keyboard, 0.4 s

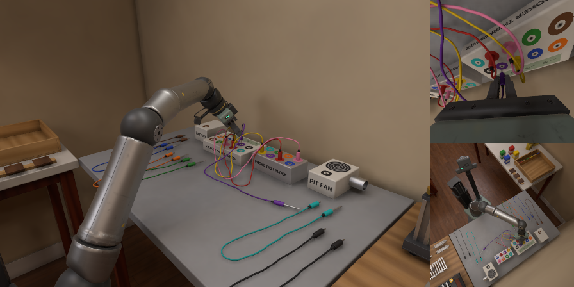R 78 378 1044, 57 81 14, -24 0 97, 11. Base. Camera 469, -1 37 93, 100 3 0

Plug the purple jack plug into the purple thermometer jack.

> f8 x11
